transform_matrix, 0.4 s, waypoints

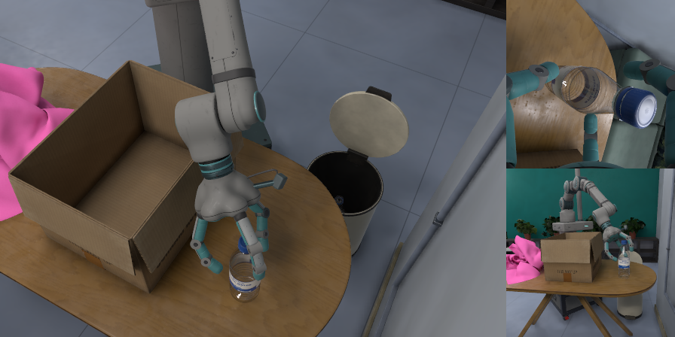R 846 -57 739, 62 11 -78, 54 -78 32, 95, tips 0 -56 179, 50 29 179, -50 29 179. Camera 1235 -194 1582, -56 20 -80, 30 95 4
matrix: 0.572 0.542 0.615 0.846 0.617 -0.779 0.112 -0.057 0.540 0.316 -0.780 0.739; gripper: 0.095; thumb: 0.000 -0.056 0.179; index: 0.050 0.029 0.179; middle: -0.050 0.029 0.179

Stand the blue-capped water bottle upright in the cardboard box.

gripper: 0.081; thumb: 0.000 -0.049 0.179; index: 0.044 0.025 0.179; middle: -0.045 0.025 0.179
